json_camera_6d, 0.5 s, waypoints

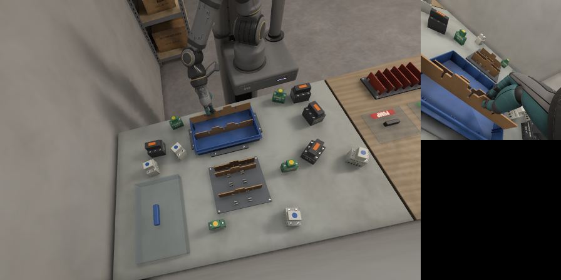R 5 -117 820, 26 48 83, 8 85 -52, 0, tips 12 32 104, 18 43 106, 4 45 104. Base. Camera 773, -17 -46 -87
{"arm": {"position": [0.005, -0.117, 0.820], "rotation": [0.962, -0.201, -0.186, 0.078, 0.851, -0.519], "gripper": 0.000, "thumb": [0.012, 0.032, 0.104], "index": [0.018, 0.043, 0.106], "middle": [0.004, 0.045, 0.104]}, "base": [0.000, 0.000, 0.000]}

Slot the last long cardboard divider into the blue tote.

{"arm": {"position": [0.006, -0.114, 0.826], "rotation": [0.960, -0.202, -0.193, 0.077, 0.855, -0.512], "gripper": 0.000, "thumb": [0.014, 0.039, 0.102], "index": [0.018, 0.042, 0.105], "middle": [0.004, 0.043, 0.103]}, "base": [0.000, 0.000, 0.000]}
